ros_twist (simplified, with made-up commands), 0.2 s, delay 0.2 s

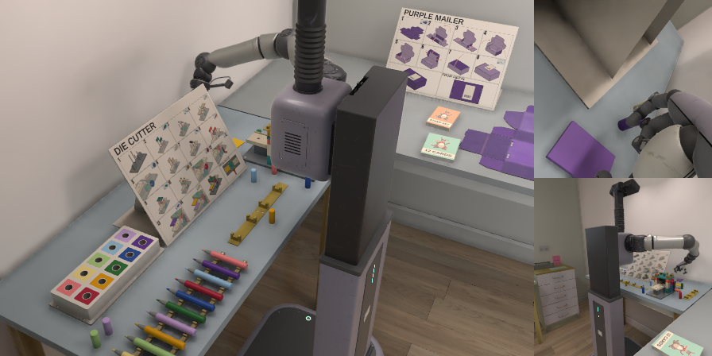R 521 -214 62, 0 0 -100, -4 100 0, 34, tips 13 7 92, 13 72 93, 5 37 63, -8 34 55. Base. Camera -410 1082 1007, 37 -72 -59, -89 -46 0

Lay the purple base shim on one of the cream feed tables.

twist: {linear: {x: 0.002, y: 0.010, z: -0.093}, angular: {x: 0.01, y: 0.01, z: 0.07}}
gripper: {position: 0.034}
thumb: {thumb_x: 0.000, thumb_y: 0.000, thumb_z: 0.000}
index: {index_x: 0.000, index_y: 0.000, index_z: 0.000}
middle: {middle_x: 0.000, middle_y: 0.000, middle_z: 0.000}
ring: {ring_x: 0.000, ring_y: 0.000, ring_z: 0.000}
cmd_vel: {linear: {x: 0.000, y: 0.000}, angular: {z: 0.00}}
